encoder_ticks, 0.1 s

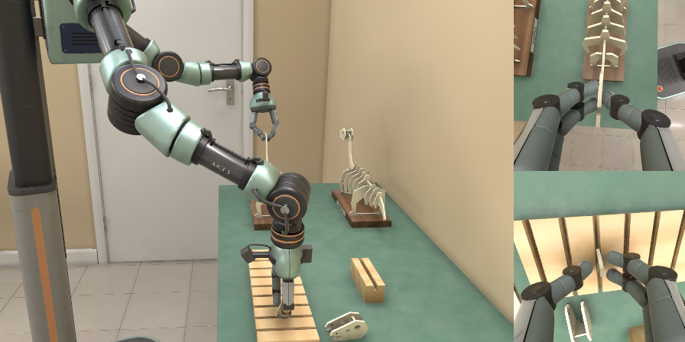R joints -4 51 51 68 -65 -107, 314 -636 46, 4 12 -99, 34 93 13, 15, tips 0 -16 146, 12 16 147, -12 16 146. L joints 43 -7 48 25 -96 -13, 601 56 200, -11 -48 -87, -94 33 -6, 0, tips 0 9 144, 12 -7 146, -12 -7 146. Torso joints 887. Base. Camera -60 -1332 568, 39 87 -30, 91 -41 1
2005,2632,2623,2826,1306,832,15,0,-16,146,12,16,147,-12,16,146,2540,1969,2597,2328,960,1896,0,0,9,144,12,-7,146,-12,-7,146,887,0,0,2048

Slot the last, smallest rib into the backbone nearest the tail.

2004,2631,2628,2823,1306,837,9,0,-11,146,12,12,147,-12,12,146,2540,1968,2595,2328,962,1895,0,0,-11,135,12,9,138,-12,8,139,887,0,0,2048
